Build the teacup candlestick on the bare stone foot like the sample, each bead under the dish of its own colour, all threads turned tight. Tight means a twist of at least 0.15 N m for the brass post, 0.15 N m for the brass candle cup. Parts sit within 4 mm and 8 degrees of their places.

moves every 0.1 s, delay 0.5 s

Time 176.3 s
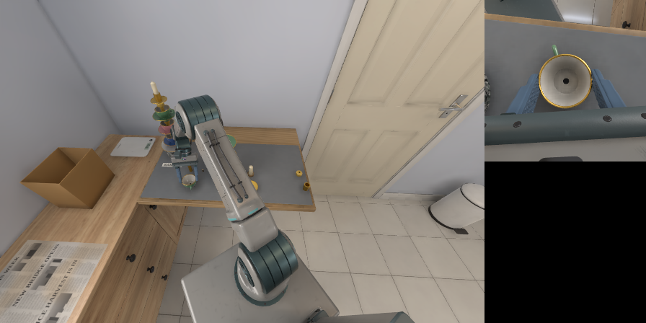C547 R439668374507587452401500485065e474563347 E469548

R501440500499489500500
R502440501499489500500
R507441501500489500500
R512442502500488500500
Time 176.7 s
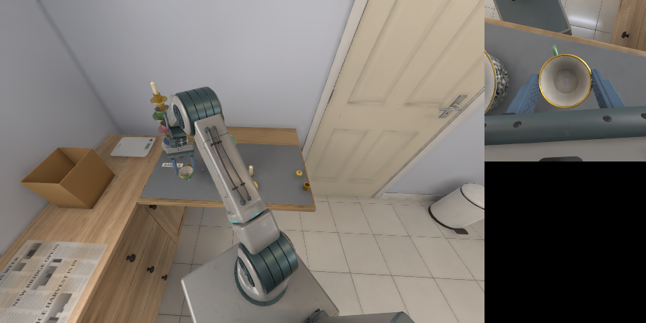C547 R439650374512588453403500475065e476555342 E469548

R519445503500481500500
R524449505500473499500
R529452506500468499500
R533453507500468500500
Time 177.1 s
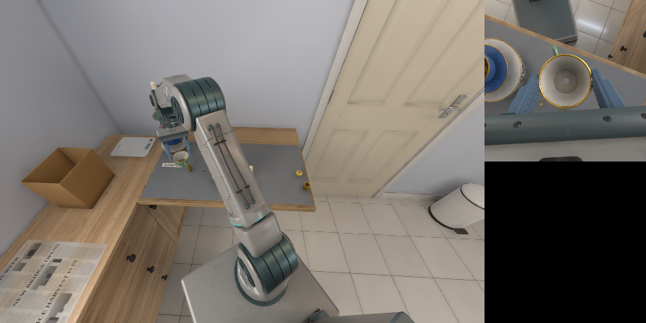C547 R440626375519587455408499461065e478547336 E469548

R538456508500468500500
R541461508500468500500
R545469509500467499500
R549477510500468500500
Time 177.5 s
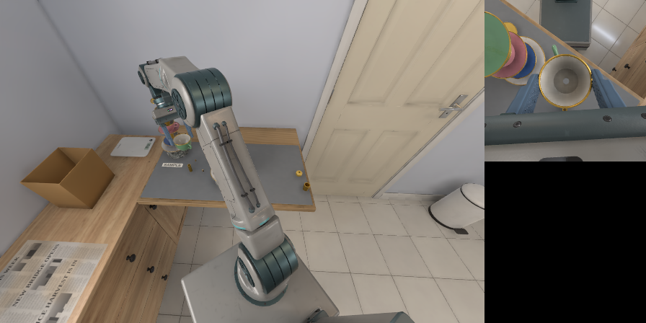C547 R448604376531588463423500436065e482541330 E469548

R550484510500470500500
R546490509500473500500
R531502506500481500500
R516511503500490500500
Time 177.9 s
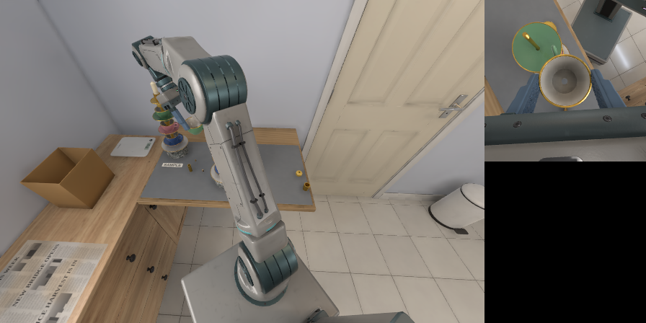C547 R463587379544588480458500409065e489533323 E469548

R505511501
hold
hold
hold
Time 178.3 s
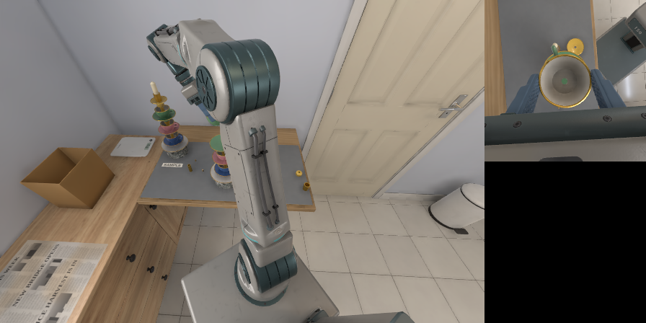C547 R482582382549587499497500400065e500525312 E469548

hold
R499501500498500500500
R499503500495500499500
R499505500494500499500
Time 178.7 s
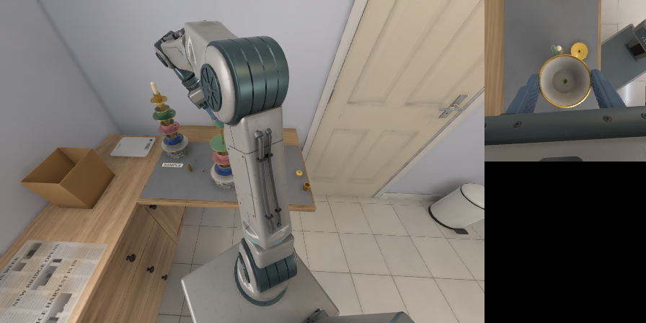C547 R484585383549587501502500400065e502524309 E469548

R499506500
R500506499
R501505499
R500504500
hold
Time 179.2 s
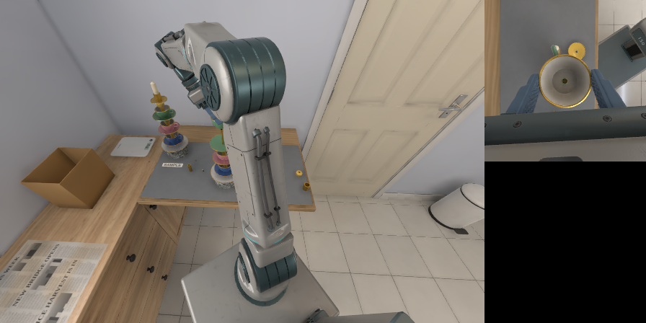C547 R484586383549587497502496400065e501524310 E469548

hold
hold
R501511500
R501523500
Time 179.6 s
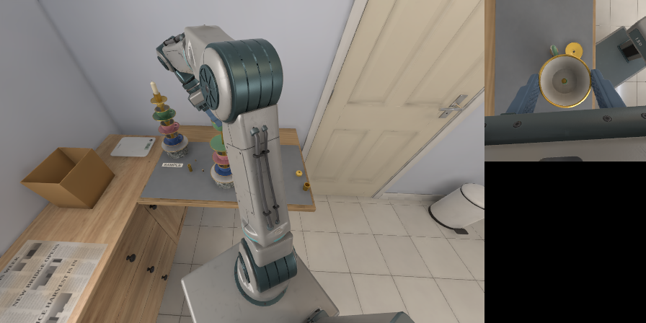C547 R484588383550587496502494400065e501525312 E469548

R501532500
R500533500
R500531500
R500527500
R500520500
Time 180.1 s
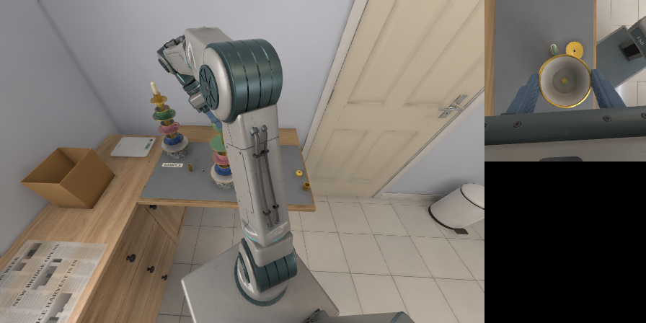C547 R484593383550587496502494400065e500525313 E469548

R500513500
R500506500
R500502500500500500515
hold
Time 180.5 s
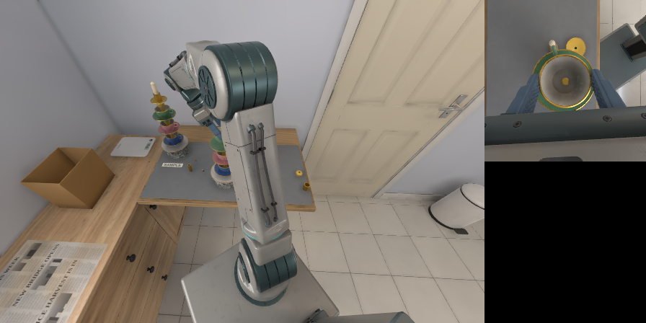C547 R484604383550587496502494400065e500526315 E469548

hold
hold
hold
hold
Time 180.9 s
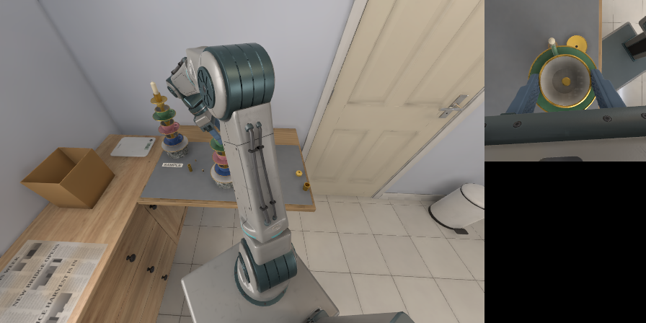C547 R484608383550587496502494400065e499527317 E469548

R490490500
R478483500500500500482
R464493505501499500500
R456513510501497500478
R454530514501495500500
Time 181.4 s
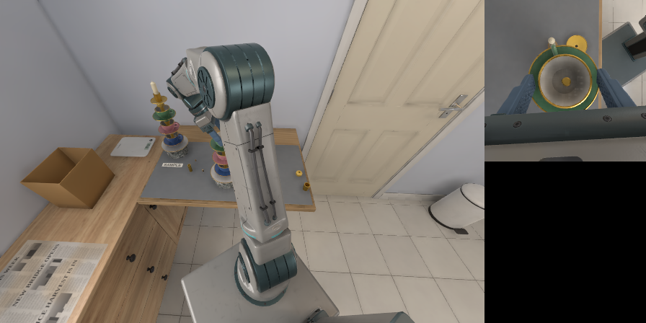C547 R484609383550587496502494400080e499527317 E469548

R455537515501495500491
R457540515502495500500
R457541515502495500500
R457541515502495501500
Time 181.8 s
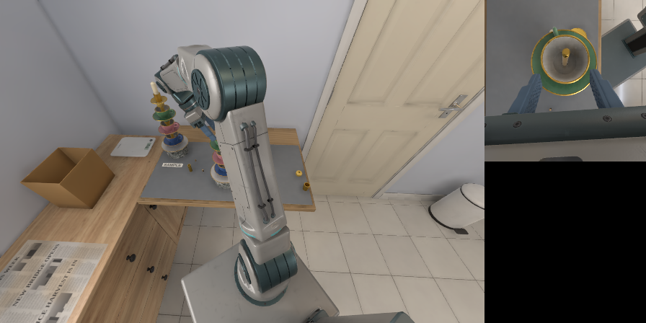C547 R474606384550587497503495400048e496528318 E469548

R458541515502495501500
R462544514502496501500
R467548512502496500500
R479552508501496500500
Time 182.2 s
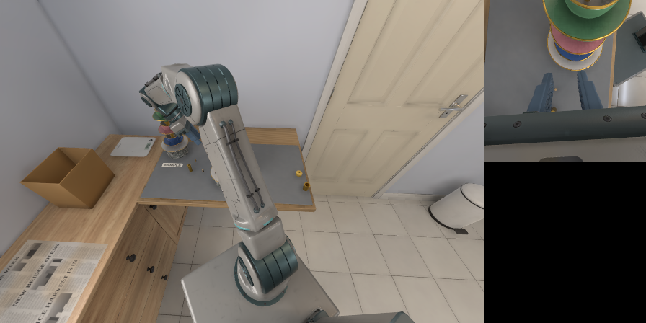C547 R454622391550587502511497401030e482541331 E469548

R490552504501497501500
R498544501
R500532500501499501500
R501517499
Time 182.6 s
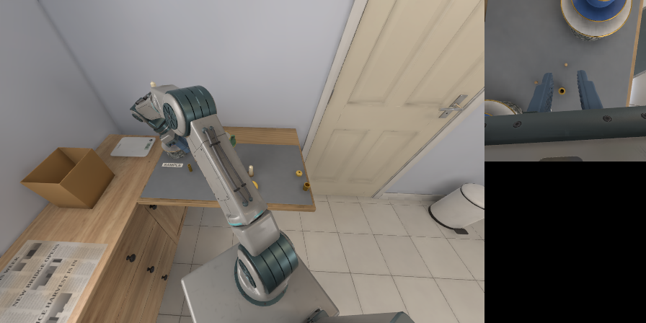C547 R438640397549587507516499401030e470556339 E469548

hold
hold
hold
hold
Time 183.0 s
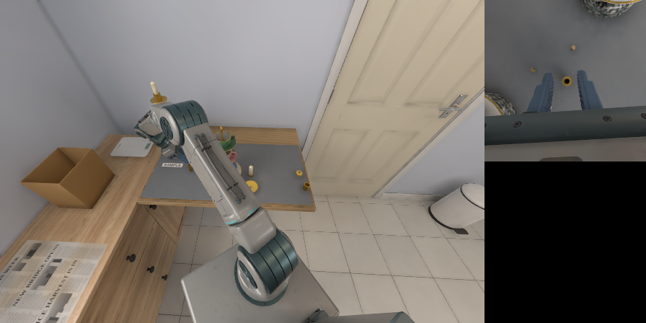C547 R436656398548587509519500402030e466563342 E469548

R499509500
R499519500
R500524501500499499500
R500519501
R500511500500500500500
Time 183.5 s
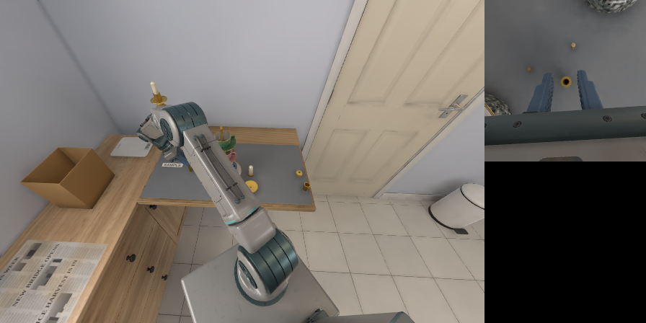C547 R436659398548587510520500402030e465565343 E469548

hold
hold
hold
R500500500500500500478
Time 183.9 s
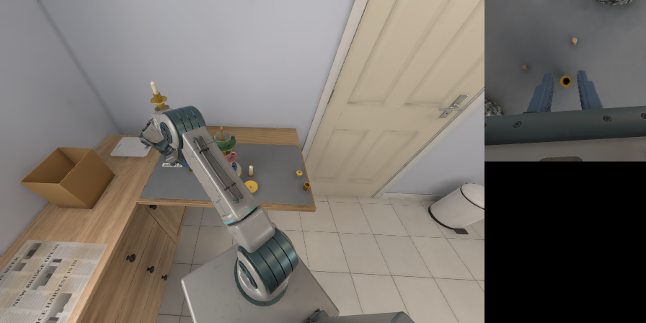C547 R436666398549587510520500402030e464568344 E469548

hold
hold
hold
hold
hold
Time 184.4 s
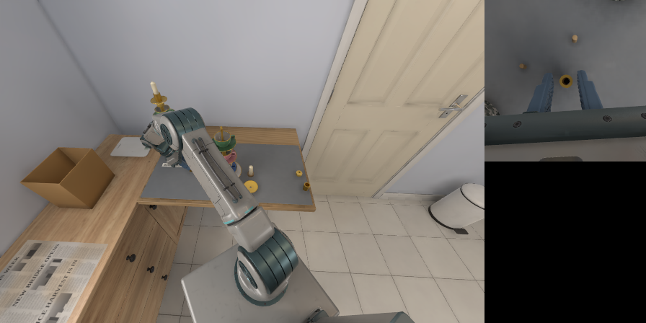C547 R435668398548587510520500402030e463570344 E469548

R501488500e505494500
R500476500e508487498
R500462500
R501457500500501500500
R505453498500508500500
R510452496500516500500
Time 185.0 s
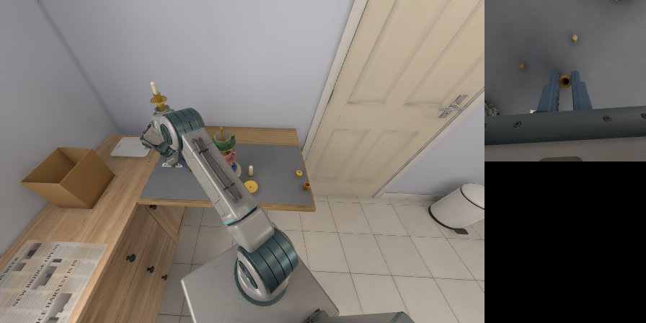C547 R435668398548587510520500402014e463569344 E469548

R516454493500527499500
R519457491499535499500
R522460490499539499500
R522461491499540500500
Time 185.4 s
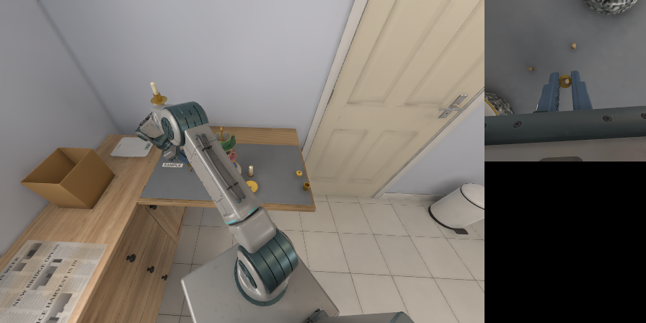C547 R436655398548587510520500402014e466563342 E469548

R521460490500540500500
R520460491500540500500
R520460491500540499500
R520461492499540500500
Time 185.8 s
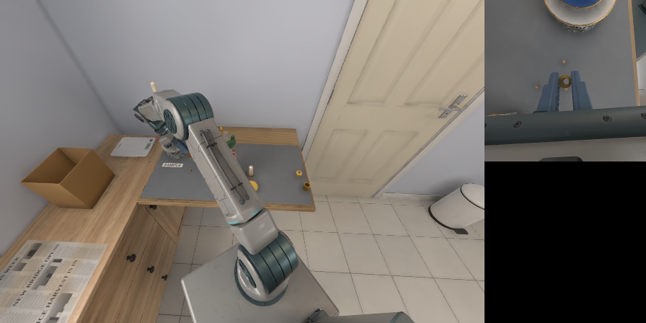C547 R441637395549587494487500401014e471557341 E469548

R521463492499540500500
R522464492499540500500
R523465492500540499500
R525466493500539500500
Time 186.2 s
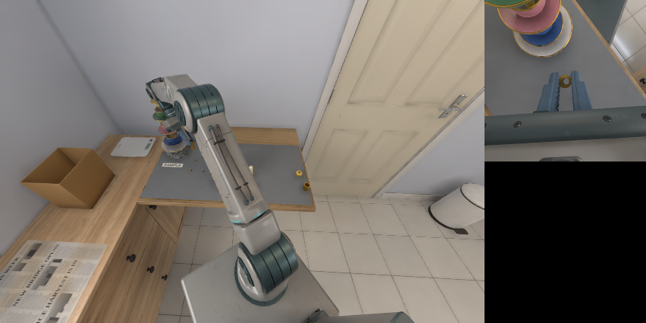C547 R450621391538587469436500423014e478552341 E469548

R527468493500539500500
R529469493499540500500
R530471493499540500500
R530472494500539500500
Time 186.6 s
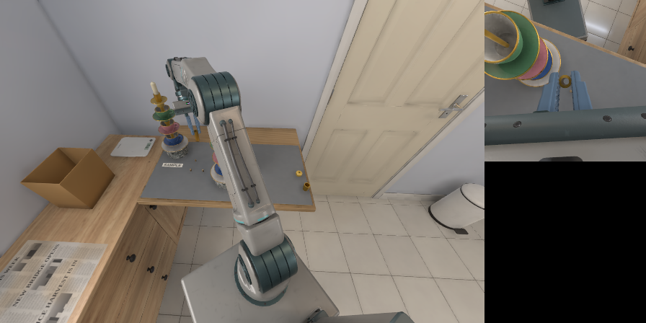C547 R459605387512587452403500475014e491542336 E469548

R529474495500537499500
R526478496500533499500
R518492497499522500500
R510506499500511500500
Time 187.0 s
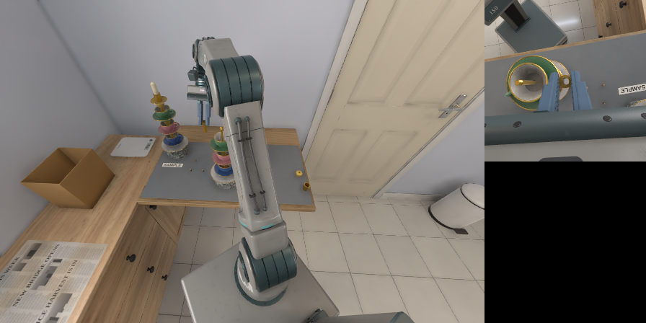C547 R470592384485587453404500529014e502532326 E469548

R503510500
hold
hold
R500499500500500500500
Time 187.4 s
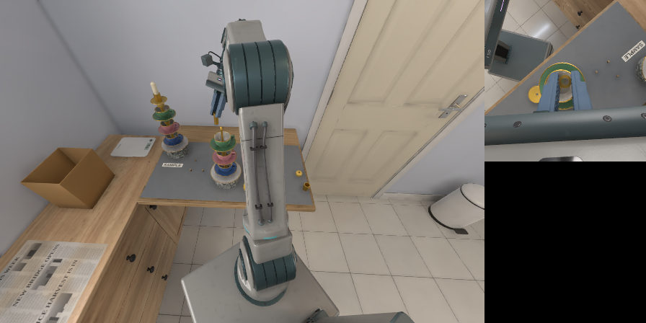C547 R480583382467587464426500568014e507526317 E469548

hold
R500501500
R500503500
R500505500
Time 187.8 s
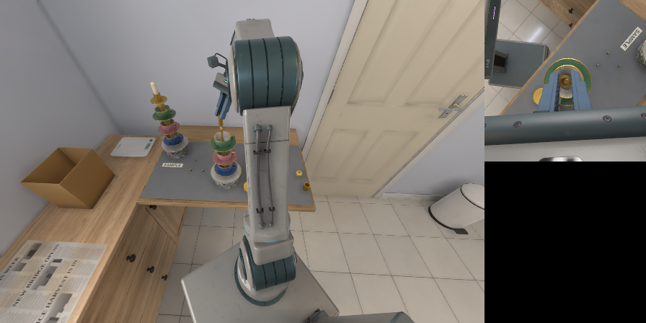C547 R482585381463587467433500575014e509525314 E469548

R500506500
R500506500
R500506500
R500505500
hold
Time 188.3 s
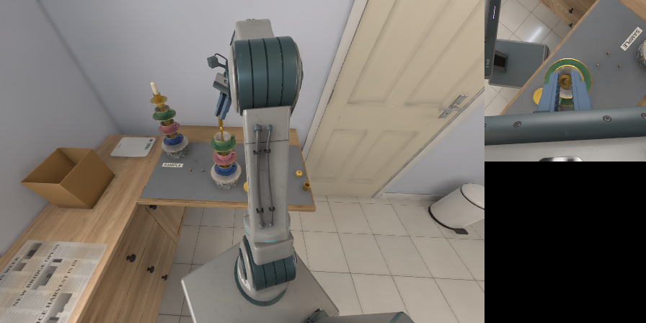C547 R482586382463587467434500575014e509525314 E469548

hold
hold
R500510500
R501521500
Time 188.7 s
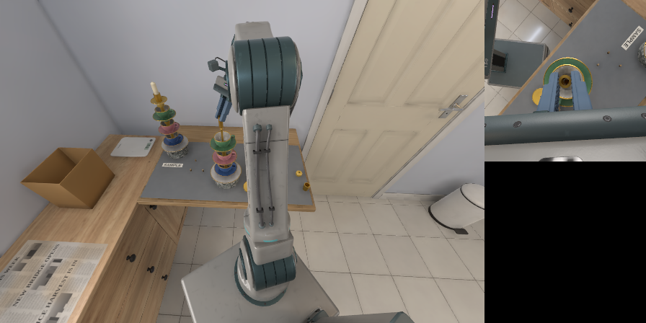C547 R482588382463587467433500575014e509525315 E469548

R501530500
R501532501
R500529500
R500524500
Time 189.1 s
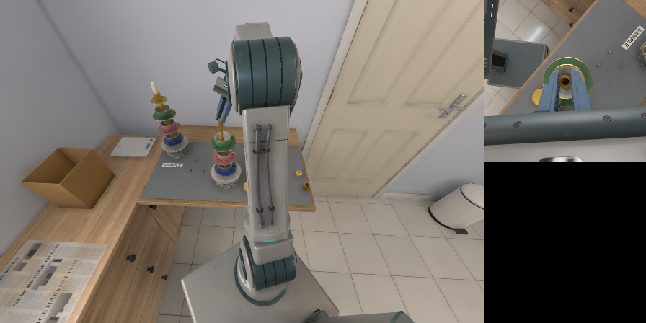C547 R482589382463587467433500575014e509525315 E469548

R500517500
R500512500
R500506500
R500502500500500500511
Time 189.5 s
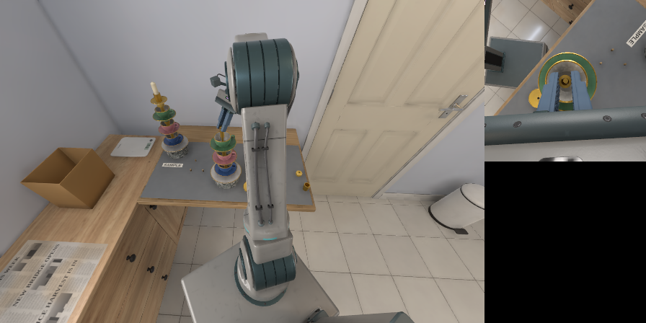C547 R482601382463587467433500575014e508526317 E469548

hold
hold
hold
hold
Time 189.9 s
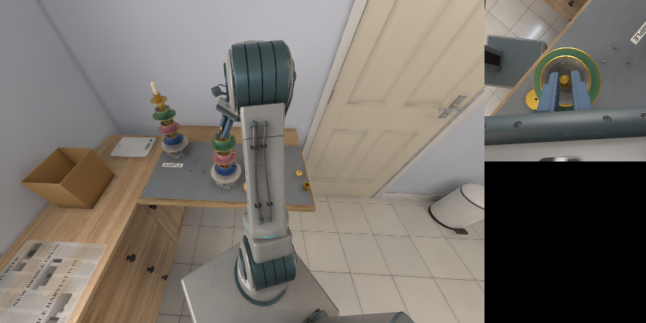C547 R482607382463587467433500575014e508527319 E469548

hold
R508490506
R518483513500500500504
R533492515
R543509511500501500504
R549524506
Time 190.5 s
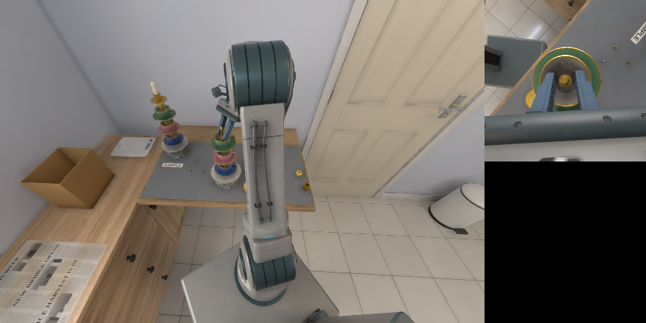C547 R482607382463587467433500575025e508527319 E469548

R550531503500501500505
R549535502
R549536502500500500505
R549535501
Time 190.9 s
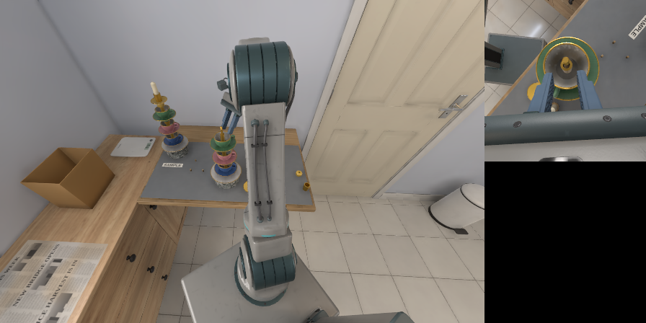C547 R489603386463587467433500574029e509528321 E469548

R549535501
R549535501501501499500
R548536501
R548535501
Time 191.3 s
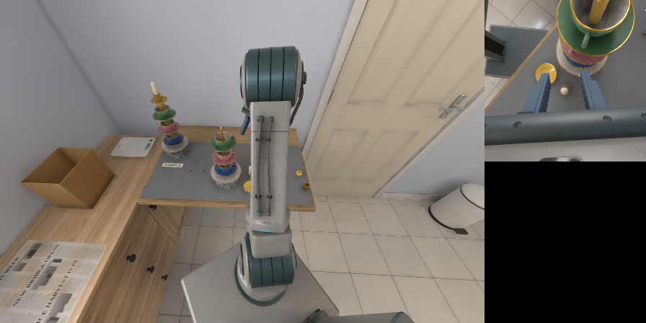C547 R508615387462587467434500575038e515531327 E469548

R548535501500501500503
R549535502
R549536501
R549535501
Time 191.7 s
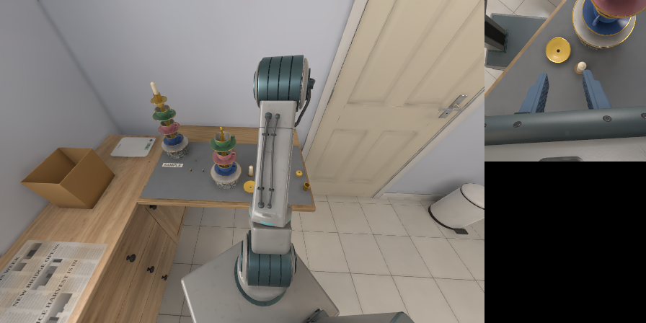C547 R528629388462587467434500575043e522537335 E469548

R548535501
R545533501
R540531501500501499500
R527527501
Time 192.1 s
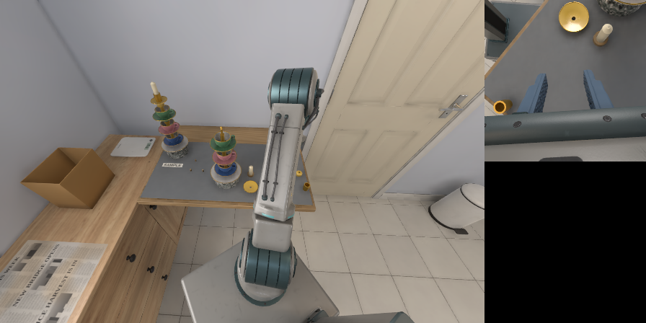C547 R550645388462587468435499576046e534549346 E469548

R514523500
R503514500
hold
R500500500
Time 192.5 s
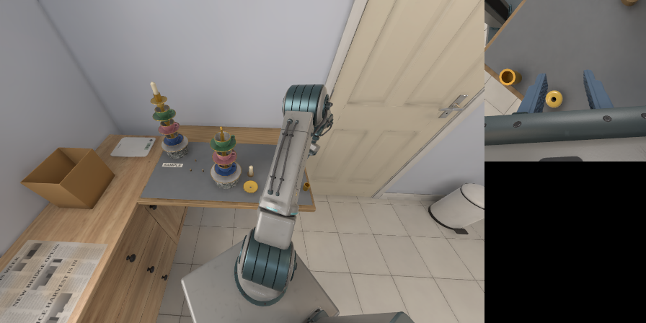C547 R566657388461586468435500576046e543558350 E469548

hold
hold
R501510499
R501519499500499500500
